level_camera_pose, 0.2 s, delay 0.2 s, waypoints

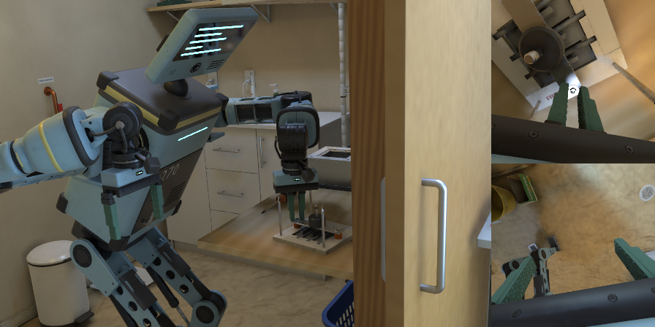R -245 370 991, 0 100 0, -56 0 -83, 110. L 99 495 1299, 0 100 1, -100 0 -8, 14. Base. Camera 542, -2 26 97, 100 7 0
R439592498500600500444500417110 L525624575500600501400500492014 B500500500

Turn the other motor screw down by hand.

R439592497 L525623575500600501412501452014
